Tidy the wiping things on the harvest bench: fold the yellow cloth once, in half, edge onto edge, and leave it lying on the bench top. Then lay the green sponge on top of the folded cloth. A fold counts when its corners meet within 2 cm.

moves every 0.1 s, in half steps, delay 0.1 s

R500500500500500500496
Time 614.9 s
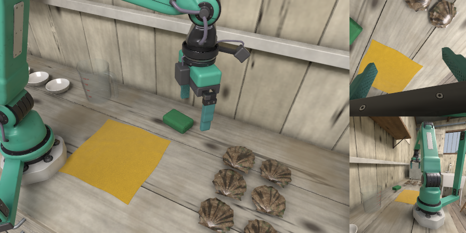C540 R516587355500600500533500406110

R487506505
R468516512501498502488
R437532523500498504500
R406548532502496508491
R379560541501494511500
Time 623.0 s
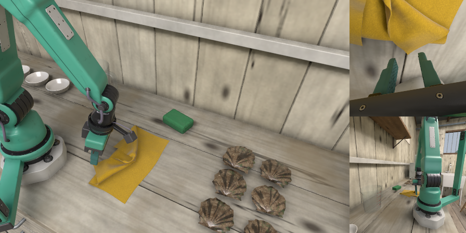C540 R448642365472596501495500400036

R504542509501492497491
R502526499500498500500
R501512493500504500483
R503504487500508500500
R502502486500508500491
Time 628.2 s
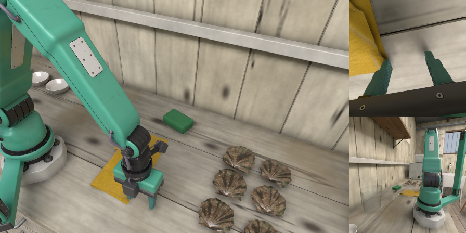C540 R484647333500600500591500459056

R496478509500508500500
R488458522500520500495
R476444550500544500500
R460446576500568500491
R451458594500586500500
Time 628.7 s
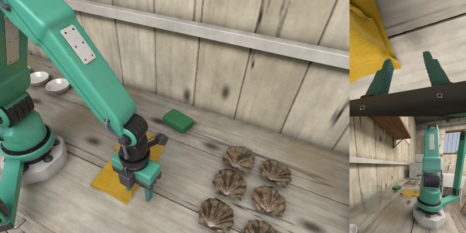C540 R482639339500600500582500442046

R448470600500592500500
R448480602501594502496
R449490599501592502500
R449498599501592502500
R450504597500590500495
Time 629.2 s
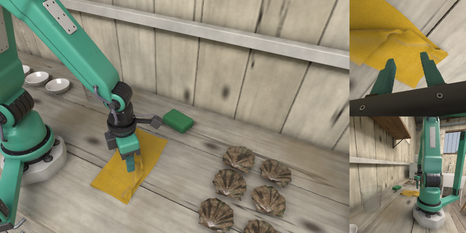C540 R472635357500600500538500407042

R452508596500588500500
R453512593500586500500
R458512582500576500500
R464510567499564503500
R476506546499542503500
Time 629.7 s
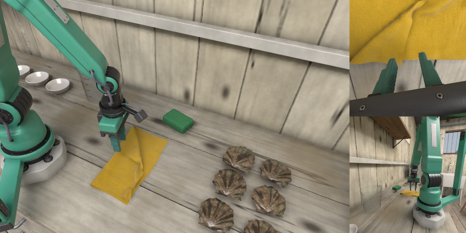C540 R463637375500600500481500402037

hold
R496502509500508500500
hold
hold
hold
R502510499500506500500
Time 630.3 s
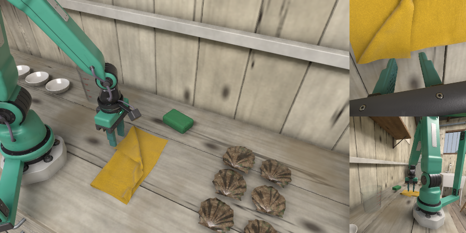C540 R461637380499600500467500405037

R502518499500512500500
R501528497500520500500
R501534497500524500500
R501536497500526500500
R501538497500526500500
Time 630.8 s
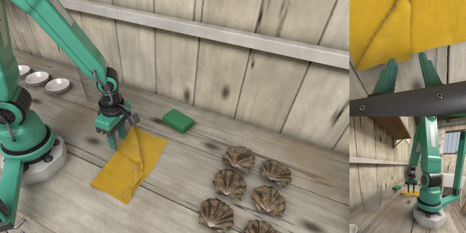C540 R461641379499600500459500409037

R502536499500520500500
R503532501499514498490
R504522503
R504512507501502497487
R504506509
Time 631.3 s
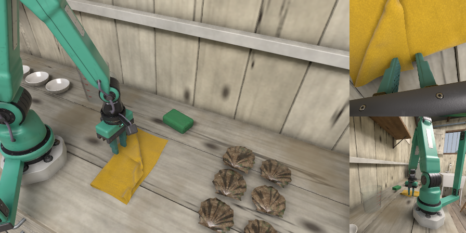C540 R462648379499600500448500415027

R505502511499500498491
R508500512
R508500512500500500495
R508500512
R505500511
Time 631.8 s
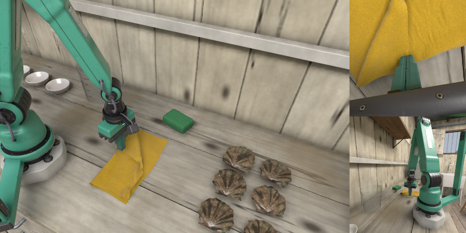C540 R463648381500600500448500415000

R504500509
hold
hold
hold
hold
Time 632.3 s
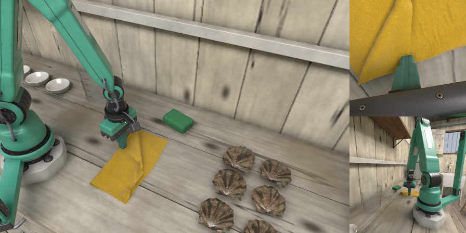C540 R464648383500600500448500415000

R500488500500502500512
R497478499500502500536
R496470500500506500500
R493472499500506500500
R494482501500506500500
hold
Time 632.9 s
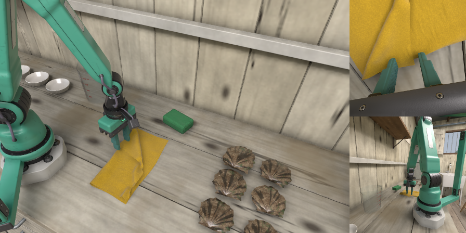C540 R463644383500600500445500416036

hold
hold
R501508497500504500497
R502518495500508500500
R501528493500510500500
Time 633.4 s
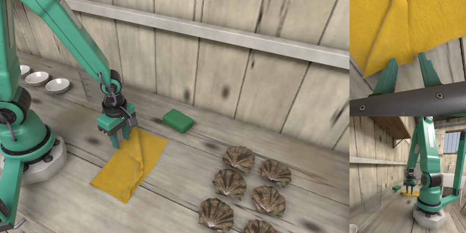C540 R463644383500600500444500417036

R502530495500508500492
R504522500
R507512505500502500491
R507504510
R507502510500500500492
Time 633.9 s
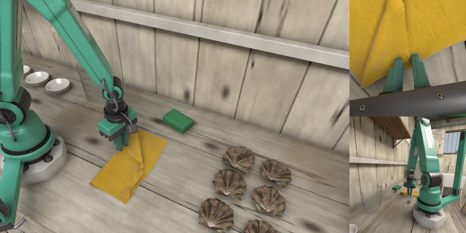C540 R463649382500600500440500420016

R507500510
R507500510500500500495
R507500510
R507500510
hold
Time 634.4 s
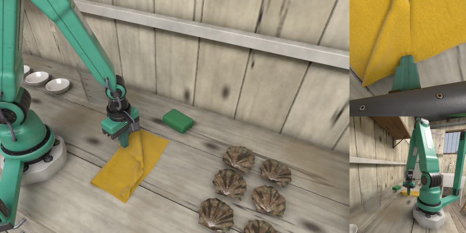C540 R465649385500600500440500420000

hold
hold
R501500502
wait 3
R502488499500502500510
R501478497500502500533
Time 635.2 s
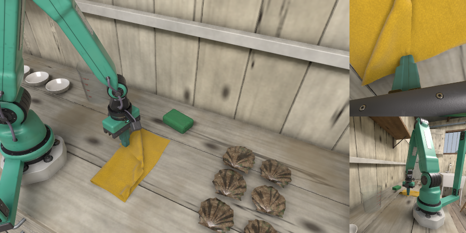C540 R465649385500600500440500420000

R504472494500506500500
R504474491500506500500
R505482493500506500500
hold
hold
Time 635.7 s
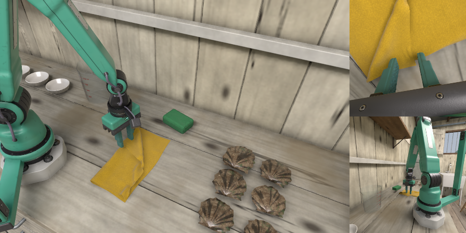C540 R466644384500600500438500422033

hold
hold
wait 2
R503510501501504497500
R504520500502506495500
R503526501502506495500
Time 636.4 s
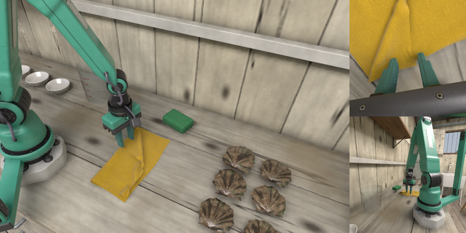C540 R466644384501600500437501423033

R502524499
R500520500
R500514500
hold
R501504502500500500493
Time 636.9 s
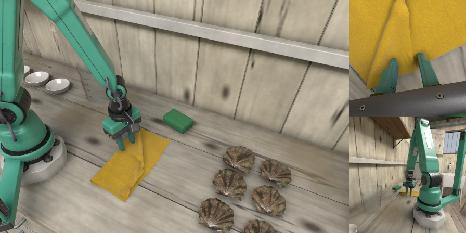C540 R467649384503600501435502424033

R504502503
R504500504501500497490
R505500506501500497493
R506500508501500497490
R506500508501500497500
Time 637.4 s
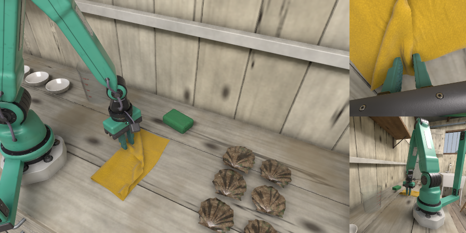C540 R467649385504600501435503424013

R508500507502500495495
R508500507502500495500
R506500508502500495500
R507500510
R506500508
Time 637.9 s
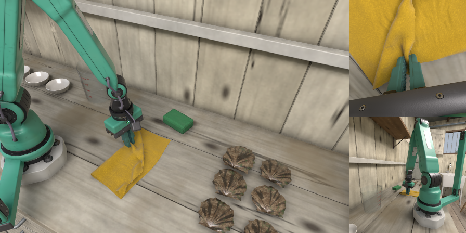C540 R469649386507600502435506424008

R505500506
hold
hold
hold
R496502496500500500505
R491502491499500503512
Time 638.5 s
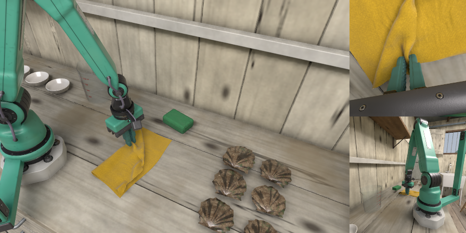C540 R470649387507600502435506424008

R490502489
R490502489498500505507
R493502490498500505500
R493502490498500505507
R494502492
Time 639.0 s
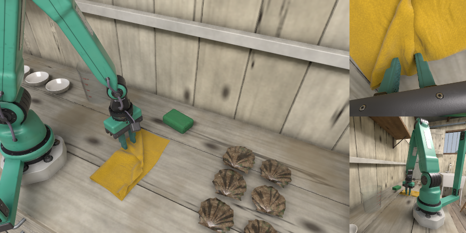C540 R468649385505600501435504424033

R494502492499500503506
R492502493
R492502493
hold
R496500497
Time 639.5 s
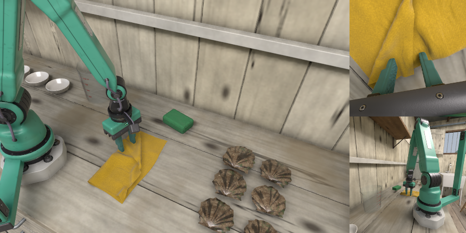C540 R467649384503600501435503424038

R499494498
R499486498499500503497
R500474500500500504500
R500466500498500505500
R500472500498500505500
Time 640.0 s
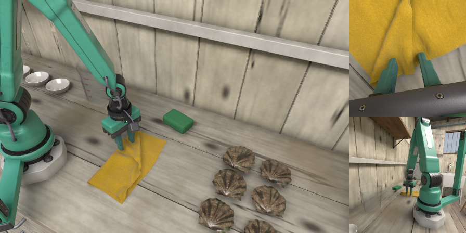C540 R466646384502600500435501424036

hold
hold
R500498500
hold
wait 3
R492508506500508500500
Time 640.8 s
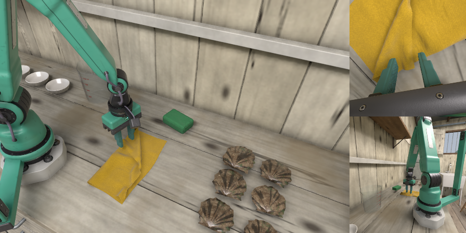C540 R466643384500600500435500424036

R487514513500514500497
R483524515500516500500
R487526513499512498500
R494522510500508500492
R500512509500504500484
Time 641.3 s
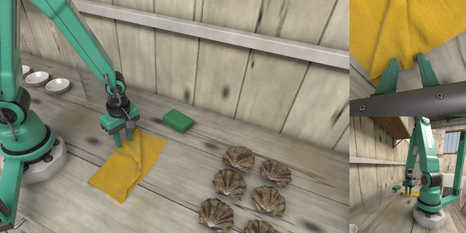C540 R464647386500600500429500429025

R504506509500502500500
R509500509500500500492
R512500510
R512500510500500500495
R509500509
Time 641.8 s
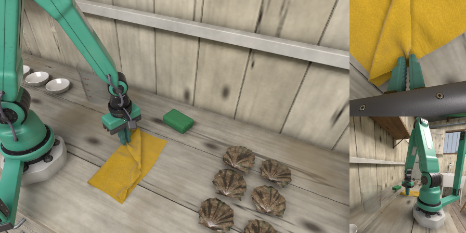C540 R465648388500600500428500430002

R506502508
R505504506
hold
hold
hold
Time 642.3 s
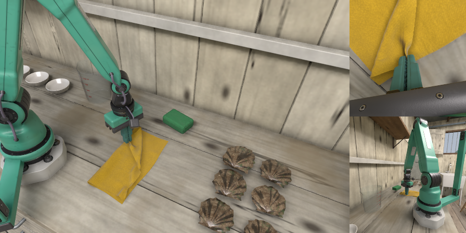C540 R466648389500600500428500430002

hold
R510486502501516497500
R520468504501534497500
R532456506500556500500
R542454508500572500500
R549462509500582500500
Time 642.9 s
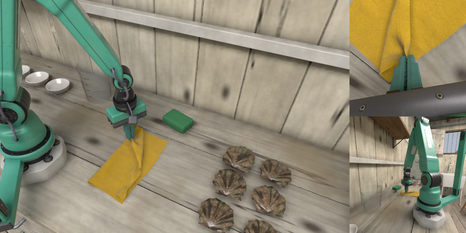C540 R470643390500600500416500445002

R551472508500588500500
R551484508500590500500
R552494510500590500500
R550508511500588500500
R547518510500584500500
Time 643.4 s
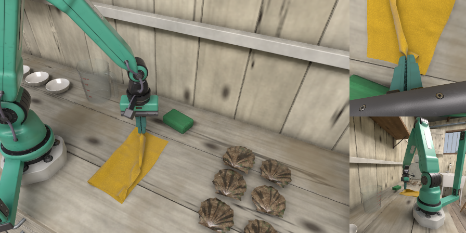C540 R481639392500600500400500508002

R540530509500572500500
R532536506500556500500
R520530504500536500500
hold
R504506500
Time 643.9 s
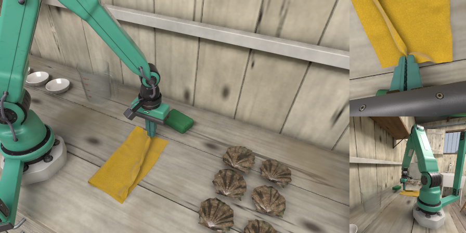C540 R487644393499600500410500543002

hold
hold
hold
R517504494
R534510487
R543514483
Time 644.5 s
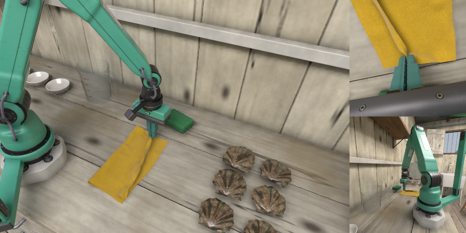C540 R489645392500600500410500544002

R543516483500500500540
R529512487499500498540
R517508494501500497540
R505504497500500500525
R502502499500500500500
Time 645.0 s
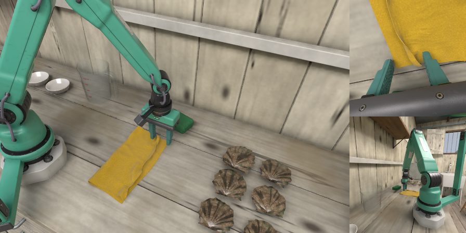C540 R495647390500600500410500544056

R500500500
R502500499
R514504493
R531506486
R545502478
R554496473
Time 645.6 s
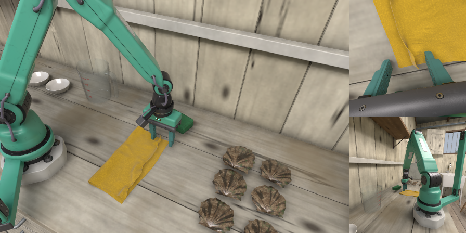C540 R497648389500600500410500544056

R554492473
R546490477
R532494484
hold
hold
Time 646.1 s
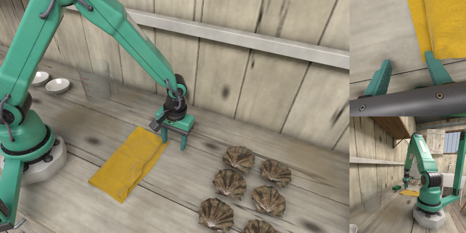C540 R506647384500600500410500544056

hold
hold
R493484504500500500493
R483470511500500500481
R465468524
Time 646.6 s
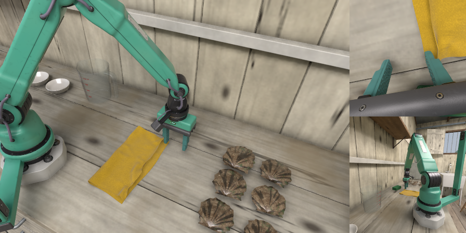C540 R506645384500600500410500544042

R448478535500500500490
R445490537
R453498531
R470500520
hold
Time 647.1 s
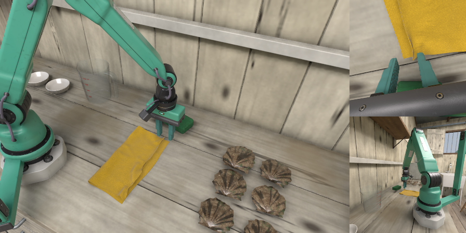C540 R497642390500600500410500544032

hold
hold
hold
R497514499500500500495
R496528497500500500490
R496536497
